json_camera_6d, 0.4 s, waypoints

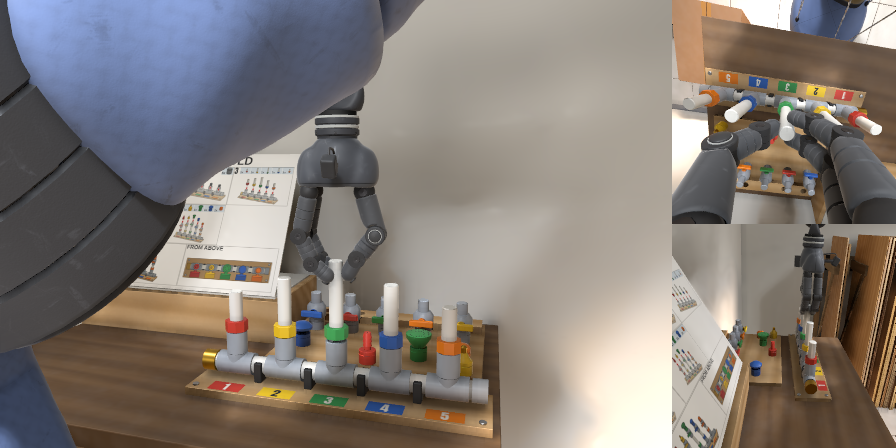R 3 59 722, 1 99 14, -98 -2 20, 4, tips 0 -15 176, 15 13 178, -15 10 178. Camera 1168, -1 -99 -14
{"arm": {"position": [0.003, 0.059, 0.722], "rotation": [-0.205, 0.138, -0.969, -0.979, -0.020, 0.204], "gripper": 0.004, "thumb": [0.000, -0.015, 0.176], "index": [0.015, 0.013, 0.178], "middle": [-0.015, 0.010, 0.178]}}

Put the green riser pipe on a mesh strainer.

{"arm": {"position": [0.001, 0.061, 0.720], "rotation": [-0.817, 0.090, -0.569, -0.576, -0.106, 0.810], "gripper": 0.000, "thumb": [0.000, 0.003, 0.168], "index": [0.015, -0.001, 0.172], "middle": [-0.015, -0.003, 0.172]}}
